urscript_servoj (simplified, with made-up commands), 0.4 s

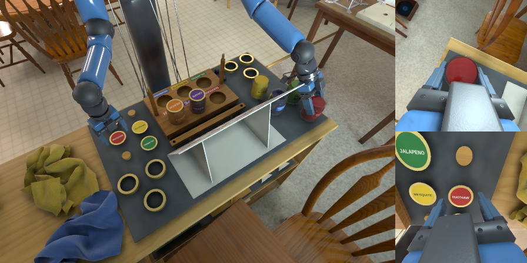R joints 25 4 91 0 -95 -40, 425 -375 49, 0 0 -100, 26 -97 0, 78. L joints 9 41 30 -6 -37 9, 751 338 73, 55 15 -82, 26 -97 0, 68. Torso joints 777. Base. Camera 974 -313 723, -48 26 -84, 53 85 -4
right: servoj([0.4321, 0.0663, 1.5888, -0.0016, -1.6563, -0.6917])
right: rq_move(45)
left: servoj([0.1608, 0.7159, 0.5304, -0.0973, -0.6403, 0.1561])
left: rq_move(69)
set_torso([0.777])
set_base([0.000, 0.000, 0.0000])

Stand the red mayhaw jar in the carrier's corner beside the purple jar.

right: servoj([0.4341, 0.0641, 1.5922, -0.0010, -1.6567, -0.6937])
left: servoj([0.1616, 0.6812, 0.6288, -0.0897, -0.7026, 0.1457])
left: rq_move(96)
set_base([0.000, 0.000, 0.0002])
